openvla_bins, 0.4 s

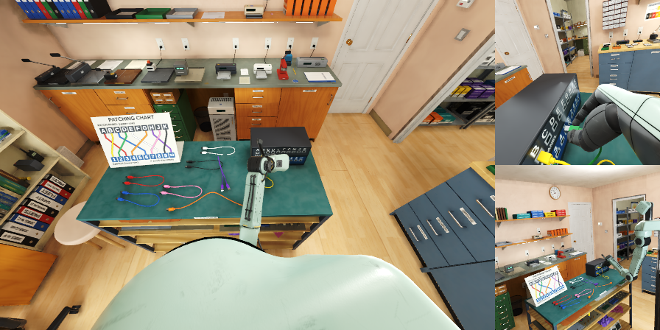R 148 -33 884, -7 -8 99, 100 2 7, 2, tips 21 39 149, 22 68 150, 8 54 78, -13 50 70. Base. Head -31 52. Camera 1676, 0 -62 -79

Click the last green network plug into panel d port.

126 120 134 144 136 132 0 128 128 128 128 128 128 128 128 128 128 128 128 128 128 128 128 128
